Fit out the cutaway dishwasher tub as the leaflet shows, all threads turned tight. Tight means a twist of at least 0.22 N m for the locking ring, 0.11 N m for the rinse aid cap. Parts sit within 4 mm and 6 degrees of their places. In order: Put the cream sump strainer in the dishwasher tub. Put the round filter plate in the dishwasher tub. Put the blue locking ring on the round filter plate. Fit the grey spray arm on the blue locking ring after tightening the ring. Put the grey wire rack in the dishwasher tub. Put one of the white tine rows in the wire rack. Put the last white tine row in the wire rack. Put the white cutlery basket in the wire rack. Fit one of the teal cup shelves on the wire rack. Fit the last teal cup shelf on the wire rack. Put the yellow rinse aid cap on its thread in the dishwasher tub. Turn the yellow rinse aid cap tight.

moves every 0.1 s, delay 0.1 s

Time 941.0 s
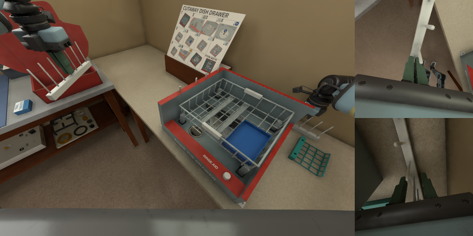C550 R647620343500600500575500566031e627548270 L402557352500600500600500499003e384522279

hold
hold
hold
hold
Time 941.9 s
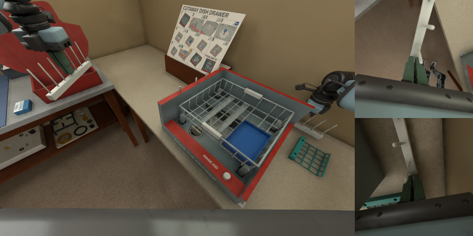C550 R647614342500600500575499566003e628547269 L402557352500600500600500499003e384522279

R497442500499498501500
R493439500499496500500e499471499
R488439500500495500500e499473499
R484440500500493500500e496474501
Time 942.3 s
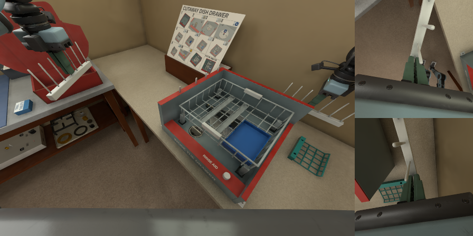C550 R645589343500600500573500569003e629537268 L402558352500600500600500499003e384522280

R475446501500488500500e495478502
R462454502500483500500
R450469503500478500500
R442487503499473500500
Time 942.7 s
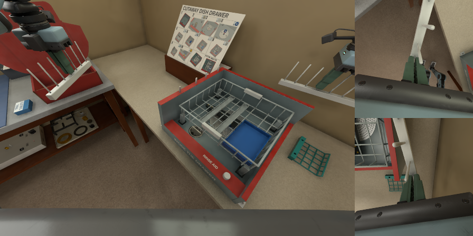C550 R631567344500600500557500582003e627527268 L402557352500600500600500499003e384522280

R438496503500471500500
R437499503500471500500
R438500503500471500500e487495512
R437500503500471500500e483495516
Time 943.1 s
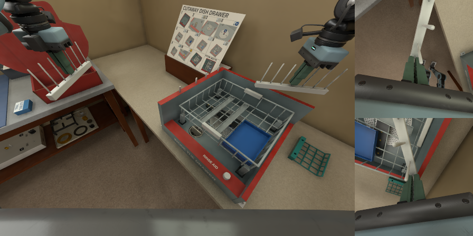C550 R604565345501600500516500599003e624525271 L402558352500600500600500499003e384522279

R436500503500471501500e479494519
R436500503499471501500e476497520
R438502502500472500500e474498521
R438507503500472500500e471499521
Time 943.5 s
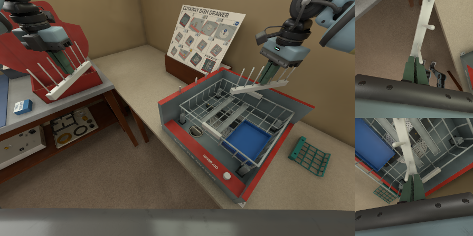C550 R576565346500600500471500596003e615523279 L402557352500600500600500499003e384522279

R443517503500474500500
R451530503500477500500
R464538502500483500500
R481538501500491500500
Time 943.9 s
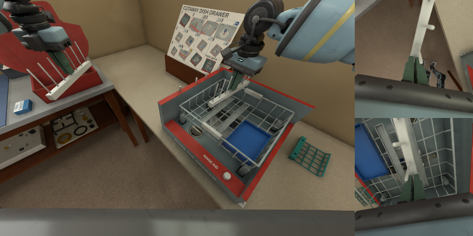C550 R553575347501600499438501578003e603525288 L402557352500600500600500499003e384522279

R493533500
R498527500501499501500
R499518500
R500507500500500500500
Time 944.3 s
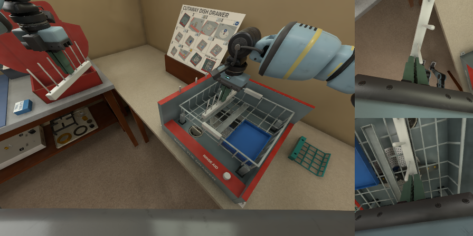C550 R549588347500600500434500575003e601532290 L402557352500600500600500499003e384522279

hold
hold
hold
R501504501499501500500
R501509502
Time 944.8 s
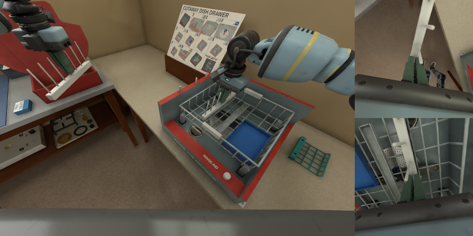C550 R549589348500600500434500575003e601533291 L402557352500600500600500499003e384522279

R500510502499500500500
R500508501
R500507500
R501507500
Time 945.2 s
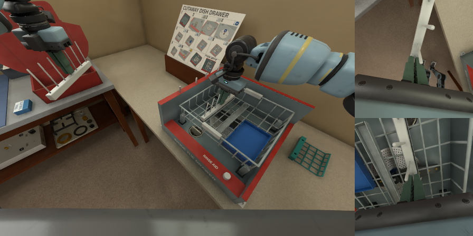C550 R549593348500600498434501575003e600535291 L402557352500600500600500499003e384522279

hold
R500501500
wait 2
R500501500500500500513
hold
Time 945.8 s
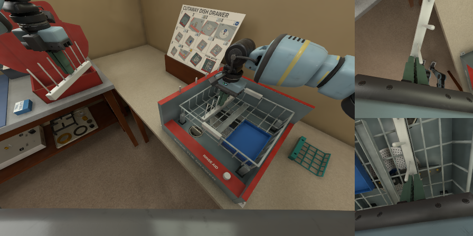C550 R549595348500600498434501575003e600536291 L402557352500600500600500499003e384522279

hold
hold
R500494500
R500483500
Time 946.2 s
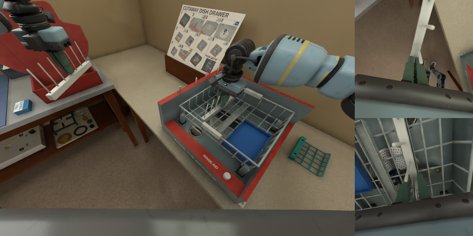C550 R549595348500600498434501575016e600536291 L402557352500600500600500499003e384522279

R500470500
R500458499e498477498
R505455496500503500504
R515458491500507500500
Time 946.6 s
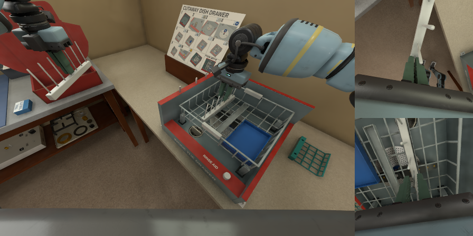C550 R549583348500600499434501575016e600530291 L402557352500600500600500499003e384522279

R529471484500512500509
R541486478500517500500
R549497473500520500507
R550500472500521500500
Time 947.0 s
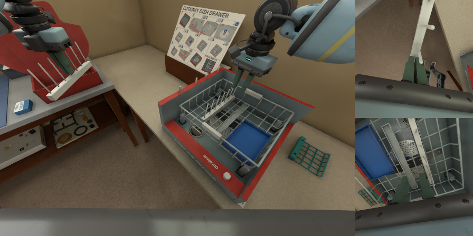C550 R561570342500600499449501586025e610524283 L402558352500600500600500499003e384522279

R550500472500522500506
R550499472500522500500e535502461
R548499473500520500506
R544500475499519500500
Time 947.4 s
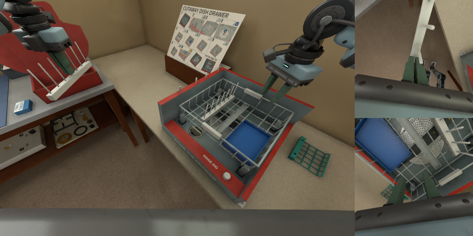C550 R583570329500600500479500598038e627526267 L402558352500600500600500499003e384522279

R537500479499516500500
R527500485500511500500
R516499491500507499500
hold
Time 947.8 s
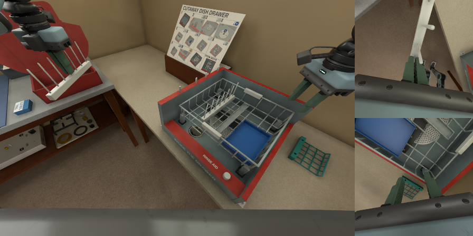C550 R599569320499600500503500600044e636529254 L402557352500600500600500499003e384522279

R501500500500500500503
hold
hold
hold
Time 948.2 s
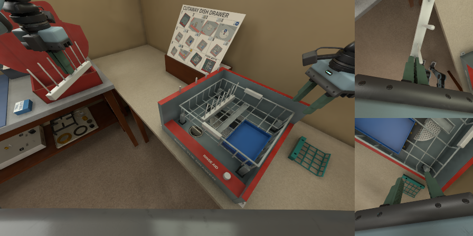C550 R601569319500600500505500600047e637530252 L402557352500600500600500499003e384522279

hold
B499499498
B497498490
B495495479
B492493468
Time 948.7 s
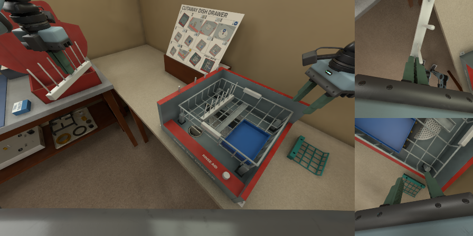C550 R601569319500600500505500600047e637530252 L402558352500600500600500499003e385522279

B489490459
B487488450
B485487442
B483486435
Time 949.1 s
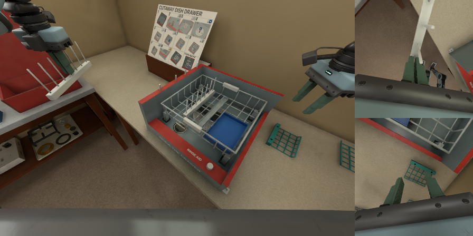C550 R601569319500600500505500600047e637530252 L403558352500600500600500499003e385522279

B481484430
B480483426
B479483423
B479483422
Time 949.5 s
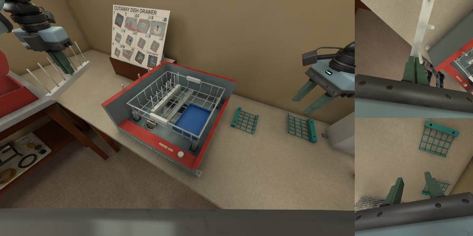C550 R601569319500600500505500600047e637530252 L402557352500600500600500499003e384522279

B479483423
B480483425
B481484428
B482485433
